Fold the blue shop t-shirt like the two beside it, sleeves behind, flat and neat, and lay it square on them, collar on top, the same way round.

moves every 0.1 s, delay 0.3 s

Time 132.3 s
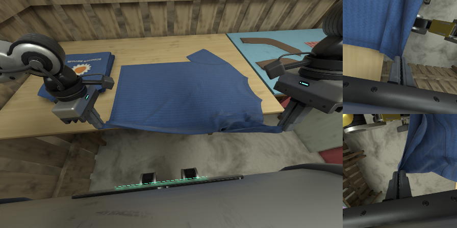C557 R569564282505592462490538592002e625519261 L440584293502599484511484402002e377523265 E494557

R497485521502500500500 L499497506497499500500
R498486522502499500500 L499497507496500500500e506495508
R497486523 L499497507495500500500
R497486524501500501500 L499497507495500499500
R497486524 L499498507494500499500
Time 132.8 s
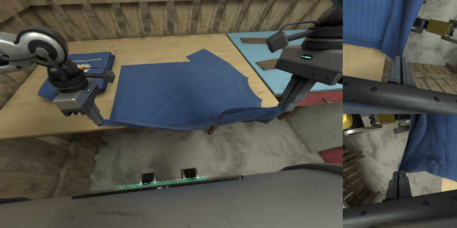C557 R568556294504594465490535593002e621509268 L439582296502597477511477403002e379521268 E494557

R497487524 L500499507493500499500
R497489524e487485515 L500499508493500499500
R496491524 L499499508493500499500
R496494524500500499500 L499499508493500499500
R497497523499500499500 L499499508493500500500
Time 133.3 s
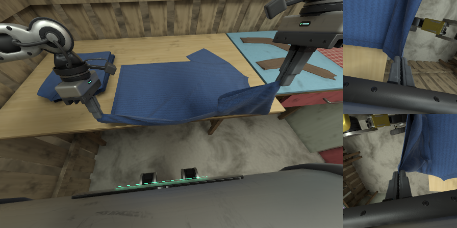C557 R566548306503594466489535593002e615502276 L439580300504594466511466407002e383521273 E494557

R497501522498500500500 L499500509493500500500
R497505520496500500500 L499502508493500499500
R497509519496500500500 L499503508493500499500
R497511518496500499500 L499503508494500500500
R498512517497500499500 L499504508494500500500
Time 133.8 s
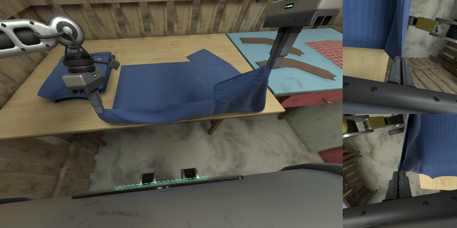C557 R564546319504593463489537592002e607499285 L439580305505589454511454412002e387522279 E494557

R498513515497500500500 L499504508495500499500
R498513513497500500500 L499504507496500499500
R498512511497500500500e489502511 L499503506496500500500
R499510509e491500508 L499503505496500500500
R499508507499500500500 L500502504
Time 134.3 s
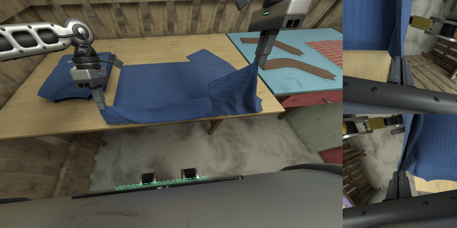C557 R563553328504590456490544589002e600501293 L438582309506583444510444418002e392525284 E494557

R499505503 L500501502499500500500
R499502501
R500500500
hold
hold
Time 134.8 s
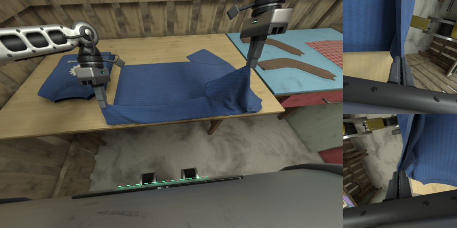C557 R562557332505588453490547588002e597502296 L438583311506580441510440420002e394526286 E494557

hold
L500500499
R500500498 L500500498 B502500500
R501500497 L500500497 B503500500
R501500496 L500500496 B504500500
R500500495 L501500494 B505500500
R500500494 L501500493 B507500500
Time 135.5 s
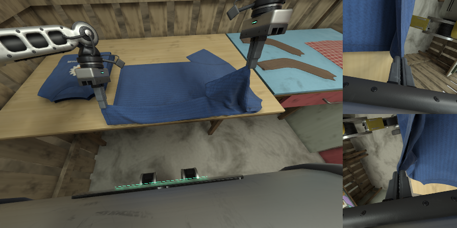C557 R562557331505588453490547588002e598502296 L438583310506580441510440420002e393526285 E494557

R501500493 L501500493 B508500500
R501500492 L500500492 B508500500
R501500490 L501500490 B509500500
R501499489 L501500490 B510500500
R501500489 L501500489 B511500500
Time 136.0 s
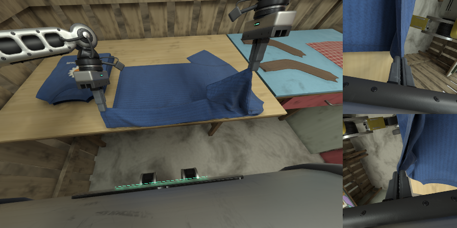C557 R563557327505588453490547588002e600502294 L438583307506580441510440420002e391526283 E494557

R501500488 L501500488 B512500500
R502500487 L501500487 B513500500
R502500486 L502500486 B514500500
R501500485 L502500485 B515500499
R501500485 L501499485 B515500499
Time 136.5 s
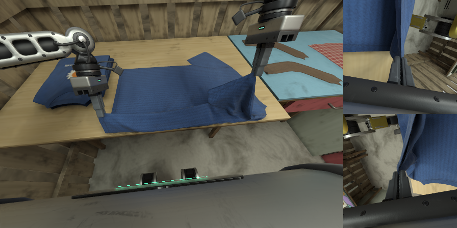C557 R563557321505588453490547588002e605502290 L439583300506580441510441420002e388526280 E494557

R502500485 L501500485 B515500500
R502500484 L502500484 B516500500
R502500483 L502500483 B517500500
R502500484e507499490 L502500484 B517500500
R501500483 L502500483 B517500500
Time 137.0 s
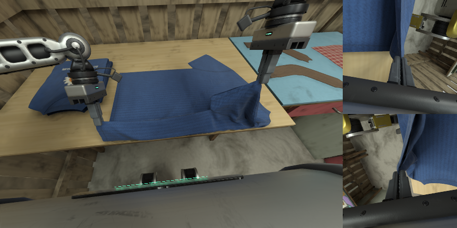C557 R564557313505588454490547588002e610504285 L440583292506580441510441420002e385526276 E494557

R501499483 L501500483 B517500500
R502500483 L501500483e494498493 B517500500
R502500483 L502500483e494498493 B517500500
R502500482 L502500483e494499493 B517500500
R502500483 L502500483e495501493 B516500500
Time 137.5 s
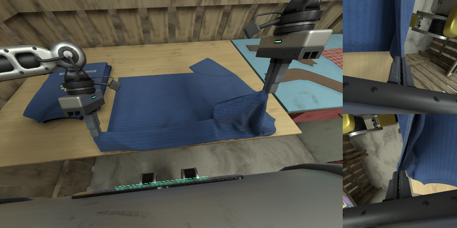C557 R565557303505588454490547588002e614505279 L441584283506580441510440420002e381526272 E494557

R502500484 L501499484e495501493 B516500500
R501500484 L501499484e495501493 B516500499
R501500484 L502500484e495500493 B516500499
R502499485 L502500485e496500494 B515500500
R502499485 L501500485e496500494 B515500500
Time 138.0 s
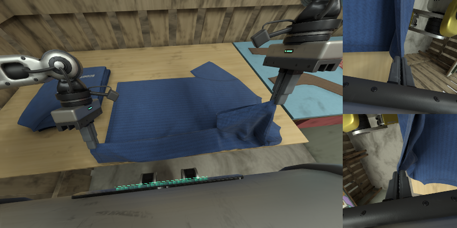C557 R566557294505588453490547588002e618508273 L442583274506580441510441420002e379526267 E494557

R501500486 L501500486e496501494 B514500500
R501500487 L501500487e497501495 B513500500
R501500488 L501500488e498501495 B512500500
R501500488 L501500488e498500496 B512500500
R501500489 L502500489 B511500500
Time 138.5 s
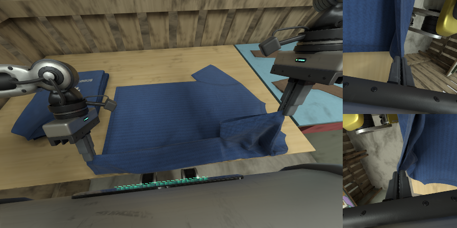C557 R567557286505588453490547588002e621511268 L442583266506580441510440420002e377526264 E494557

R501500491 L501500490 B510500500
R501500491 L501500491 B509500500
R501500492 L501500492 B508500500
R501500493 L501500493 B506500500
R501500494 L500500495 B505500500
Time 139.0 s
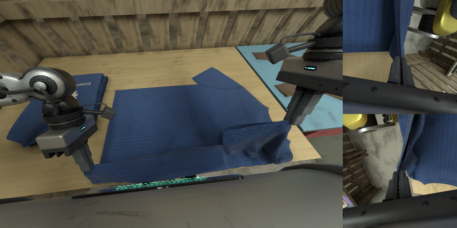C557 R567557281505588453490547588002e623514264 L443584260506580441510440420002e376526262 E494557

R500500496 L500500496 B504500500
R500500498 L500500497 B504500500
R500500498 L500500498
hold
hold
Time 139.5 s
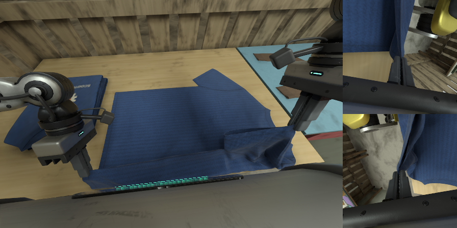C557 R568557278505588453490547588002e624515263 L443584257506580441510440420002e375527261 E494557

hold
L500500500
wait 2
R500502502499500500500 L500501501
R499504505 L500501502
R499506507498500500500 L500501502499500500500
R499507508498500499500 L499502503
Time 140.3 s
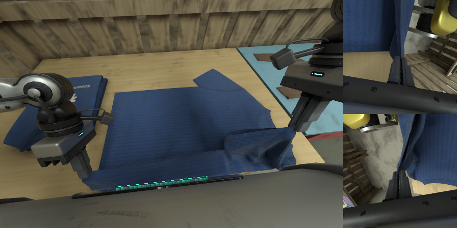C557 R568558278505588453490547587002e624515263 L443584257506580441510440420002e375527261 E494557

R498509509497500499500 L499502503499500500500
R498510510497500500500 L499502503
R499510511497500500500 L500503504499500499500
R498511513496500500500 L500503505
R498513514496500499500 L499504505498500500500
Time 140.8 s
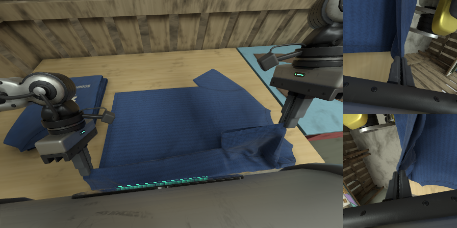C557 R567562282505586449490552585002e622513268 L443585259506580440510439421002e375527261 E494557

R498514514496500499500 L499504505
R498514514496500499500 L500504504499500500500
R498514515495500499500 L500504505499500499500
R497515516495500500500 L499505506498500499500
R497515516495500500500e485498521 L499505505
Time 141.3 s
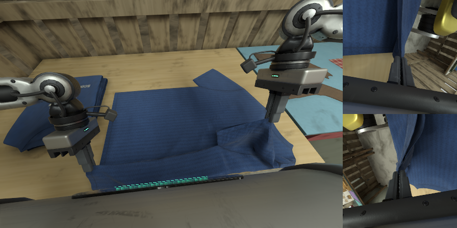C557 R566569290507581442491558581002e617511277 L443587261507578438509437423002e376528263 E494557

R498515515495500499500 L499505505499500500500
R498516515495500499500 L499505505498500500500
R498517515496500500500 L500505505
R497516515496500500500 L500505504498500500500
R497515515496500499500 L500506504
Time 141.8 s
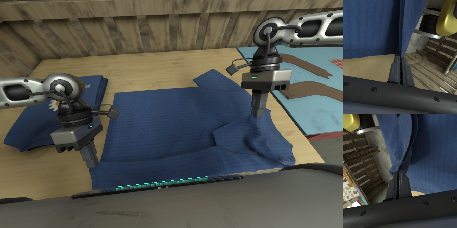C557 R565576298507575435492566575002e611511286 L442589264508576436509436424002e377529265 E494557

R498515514496500499500 L500506504498500500500
R498515513496500500500 L500506505
R498514513496500500500 L500505504499500499500
R498513513497500499500 L499505504498500499500
R498512512498499499500 L499505504
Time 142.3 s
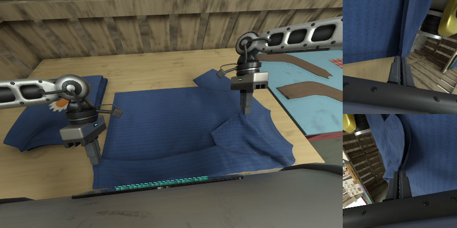C557 R563586306508569428492572569002e602516297 L442592267507574433509433427002e379531268 E494557

R499511511499499500500 L500506504499500500500
R499510509499500500500 L500505503499500500500
R499509508 L500505503
R498509508499500500500 L499504503499500500500
R499507507499500500500 L499504503499500500500
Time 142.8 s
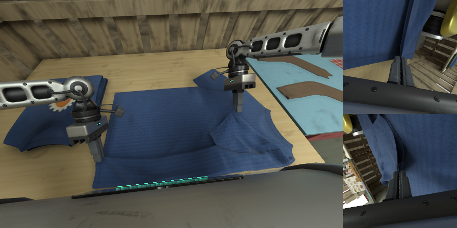C557 R562592312509566425492575565002e595521303 L442595269508572431508431428002e380533269 E494557

R499506506499500500500 L500503503499500500500
R500505505 L500503502499500500500
R499504504499500500500 L500502501
L500501501
R500501501
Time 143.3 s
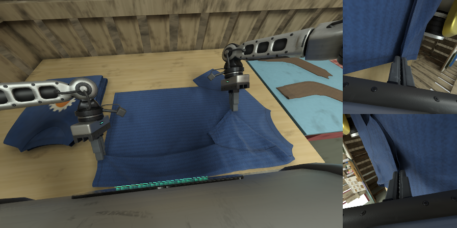C557 R562596316509565424492576564002e591524305 L442597270508571430508430429002e381534271 E494557

hold
hold
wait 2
R500499500500500500518 L500500500500500500518
R500498500 L500499500
R500498500 L500498500
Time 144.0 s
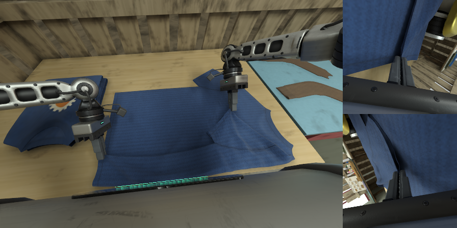C557 R562597317509564424493577564002e590525306 L442598270508571430508430430002e381534271 E494557

R500498500 L500498500
hold
hold
hold
hold
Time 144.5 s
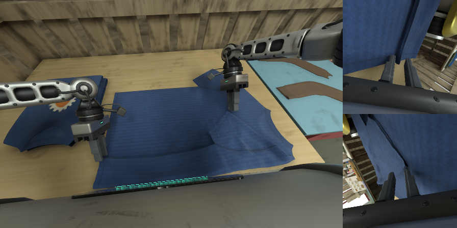C557 R562596317509564424493577564020e590524306 L442597270508571430508430430020e381534271 E494557

R500499503500500500508e496497502 L500499503500500500506
R499498506 L499498506
R498497509 L499497509
R499497511 L499496512
R499496515502500500500 L498495515502500500500e504494506
R498495519505500500500 L498495518504500500500
R498493523509500501500 L498493521508500501500
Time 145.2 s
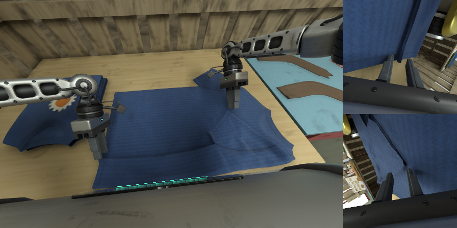C557 R561594320509564424492577564028e587523307 L442596273508571430508430430026e382533272 E494557

R498491527512500501500 L498492524511500502500
R497490530514500502500 L498490527513500502500
R497489533515500502500 L498489529514500501500
R498490536516500502500 L498490532514500502500
R498492537516500501500 L497492534514500502500
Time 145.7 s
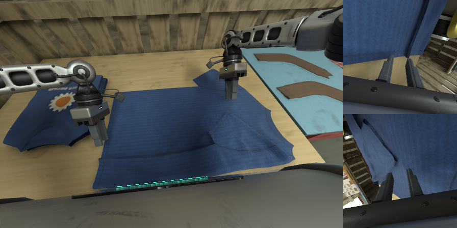C557 R560591332507575434492566574028e585520308 L440592285507580440509440421026e383529274 E494557

R498496537516500501500 L497496536514500502500
R497499537516500502500e491494503 L497499538514500501500e504492507
R498501537515500502500 L497501539513501501500
R498502536514500501500 L497501539513500502500
R497503534514500501500 L498501540512500502500
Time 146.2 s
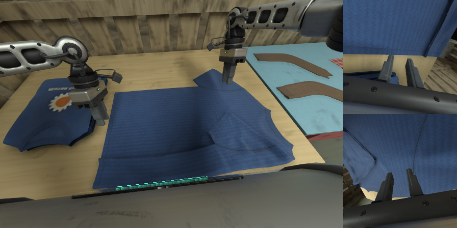C557 R559587351505591459490541590028e581517310 L439588303504593463511463408026e384524276 E494557

R497502533513500502500 L497501539511500501500
R498503530512500502500 L497502537511500501500
R498504528511500501500 L497502535510500501500
R498504525509499501500 L498502531508500501500
R498504521508500501500 L498502527507500501500
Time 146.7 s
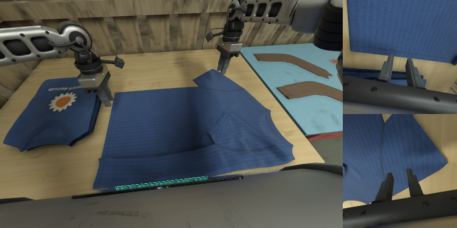C557 R558588370502599483489517598028e576519312 L437589324502599484511484402026e389524281 E494557

R498503517507500500500 L498502522506500501500
R499502513505500500500 L499501517505500500500
R499502507503500500500 L500501510503500500500
hold
hold
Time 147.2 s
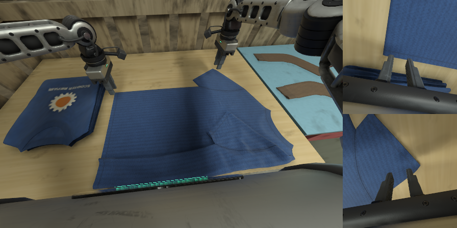C557 R556590382500600498489502599028e571522313 L436590339500600498511498401026e392525284 E494557

hold
hold
hold
Re502506501
hold
Re504509500
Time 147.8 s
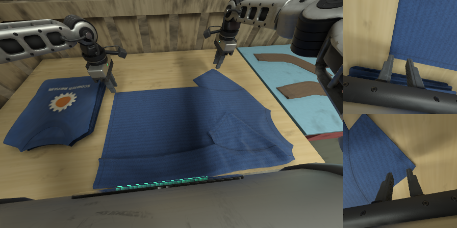C557 R556590383500600500489500599028e571522313 L436590341500600500511500401026e393525285 E494557

R500500501
R501502502 L499502501
R501504503e496508501 L498504502e499501500
R501505503 L498505502e501499501
R502505504 L499505502
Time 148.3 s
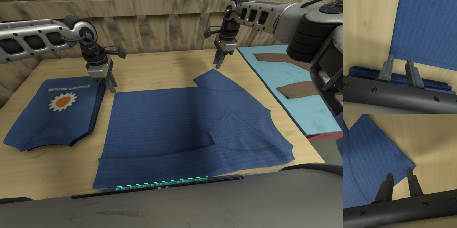C557 R556590383500600500489500599028e572525313 L436590341500600500511500401026e392525285 E494557

R502504504 L499505501
R501504503 L498506501
R500504503 L498504501
R501505503 L499505501
R501505502 L499505501
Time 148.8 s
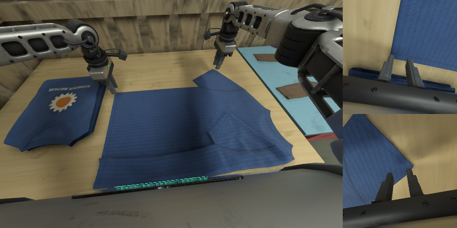C557 R557593385500600500489500599028e567529314 L435593342500600499512499401026e393526285 E494557

R501505502 L499505501
R500505502500500501500 L499505501501500500500
R500506501 L499506501
R500506501 L500506500
R501506501 L500506500
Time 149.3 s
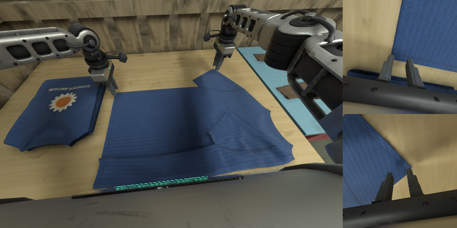C557 R558595386500600500489500599028e562532315 L435595342500600500511500401026e393527285 E494557

R500506500 L500506500
R500506500 L500505500
R500505500 L501505500
R500505500 L500506500
R500505500 L500506500
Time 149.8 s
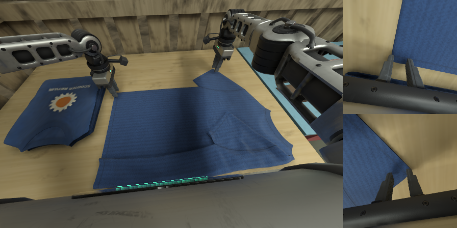C557 R558599386499600500489500599028e558535315 L435599342500600500511500401026e393528285 E494557

R500506500 L500505500
R500506500 L500505500
R500506499500500500500e504502500 L500505500
R500506499e508501500 L500506500
R500500500e497500500 L500500500
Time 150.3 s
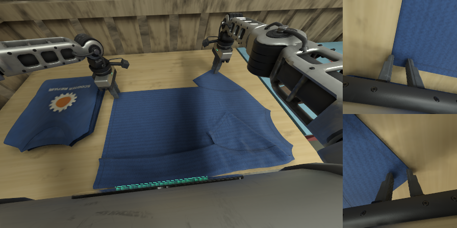C557 R558602386500600500489500599028e556537315 L435602342500600500511500401026e394530285 E494557

hold
hold
hold
hold
hold
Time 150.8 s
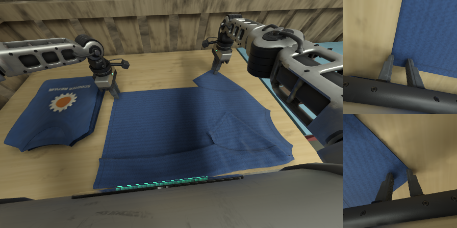C557 R558602386499600500489500599028e556537315 L435602342500600500511500401026e394530285 E494557

hold
R500501500 L500502500
hold
R500502500 L500502500
L500503500
hold
R500502500 L500504500
hold
R500503500
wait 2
R500503500500500500490 L500504500500500500490
R500502500500500500490 L500504500500500500490
R500502500500500500491 L500504500500500500490
R500503500500500500491 L500504500500500500492
